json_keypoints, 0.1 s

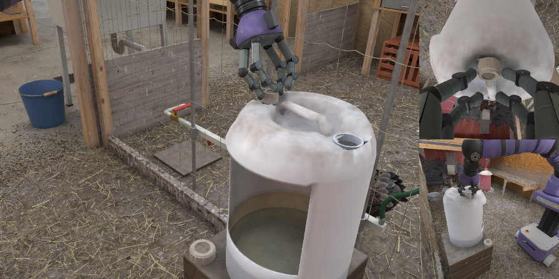R 700 -164 774, -12 -56 -82, 99 -13 -5, 33, tips 19 -24 147, 18 25 147, -18 16 144, -18 -16 144. Camera 124 -612 1057, 59 65 -49, 74 -67 0
{"arm": {"points": [714.0, -97.1, 872.1, 674.1, -160.8, 775.0, 726.2, -167.8, 772.4], "thumb": [18.5, -24.0, 147.1], "index": [18.4, 24.7, 147.0], "middle": [-18.4, 16.3, 144.4], "ring": [-18.4, -16.1, 144.4]}}

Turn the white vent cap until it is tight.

{"arm": {"points": [714.2, -96.3, 871.5, 673.1, -159.8, 774.4, 727.6, -167.1, 771.7], "thumb": [18.5, -25.3, 147.0], "index": [18.4, 25.1, 147.0], "middle": [-18.4, 22.3, 145.9], "ring": [-18.4, -22.2, 145.9]}}
